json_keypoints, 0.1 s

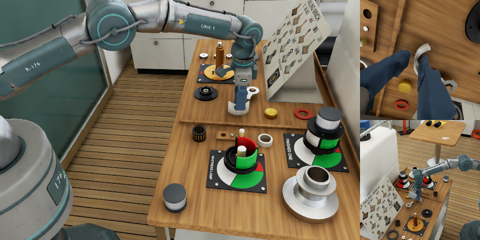R 778 112 46, -1 -1 -100, 27 96 -1, 22. Camera 473 -624 634, 10 76 -64, 98 -19 -7
{"arm": {"points": [778.3, 112.8, 165.7, 771.9, 92.1, 45.8, 783.3, 132.4, 45.6]}}

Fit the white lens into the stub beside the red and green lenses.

{"arm": {"points": [777.8, 110.9, 154.2, 771.5, 90.2, 34.3, 782.9, 130.5, 34.1]}}
